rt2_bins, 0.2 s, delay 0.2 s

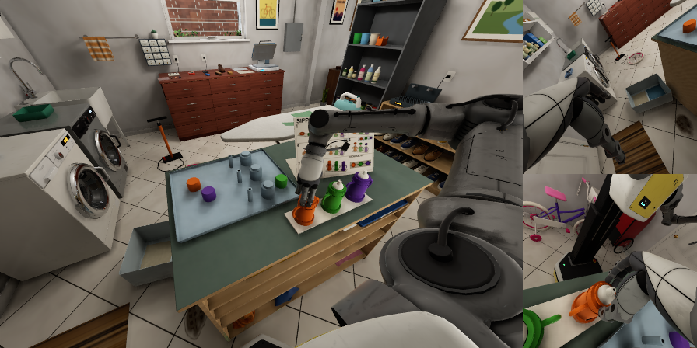R 417 -367 131, 0 0 -100, -62 78 0, 47, tips 13 16 134, 25 81 135, 7 78 132, -11 44 72. L 422 526 250, 0 0 -100, -100 0 0, 104, tips 9 10 133, 25 -112 135, 6 -113 135, -11 -113 131. Base. Head -27 40. Camera 124 -34 579, 68 -35 -64, -45 -89 0

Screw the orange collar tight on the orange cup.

0 128 128 128 128 128 65 146 129 130 128 128 128 128 128 130 129 128 128 128 128 128 128 128 128 128 0 128 128 128 128 128 128 128 128 128 128 128 128 128 128 128 128 128
